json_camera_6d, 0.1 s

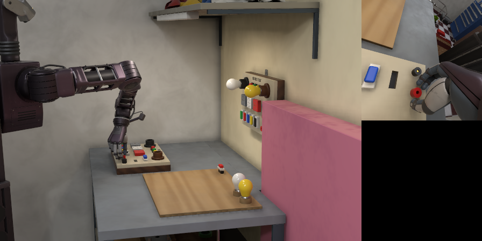R -230 137 2045, 9 92 39, -32 39 -86, 28, tips 13 19 104, 20 59 105, 5 59 105, -8 34 55, -18 33 50. Base. Camera 564, -2 -98 -18
{"arm": {"position": [-0.230, 0.137, 2.045], "rotation": [0.942, 0.045, -0.332, -0.322, 0.395, -0.860], "gripper": 0.028, "thumb": [0.013, 0.019, 0.104], "index": [0.020, 0.059, 0.105], "middle": [0.005, 0.059, 0.105], "ring": [-0.008, 0.034, 0.055], "little": [-0.018, 0.033, 0.050]}, "base": [0.000, 0.000, 0.000]}

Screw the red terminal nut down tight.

{"arm": {"position": [-0.229, 0.141, 2.044], "rotation": [0.931, 0.051, -0.362, -0.351, 0.396, -0.849], "gripper": 0.007, "thumb": [0.013, 0.030, 0.104], "index": [0.020, 0.048, 0.105], "middle": [0.005, 0.049, 0.105], "ring": [-0.008, 0.034, 0.055], "little": [-0.018, 0.033, 0.049]}, "base": [0.000, 0.000, 0.000]}
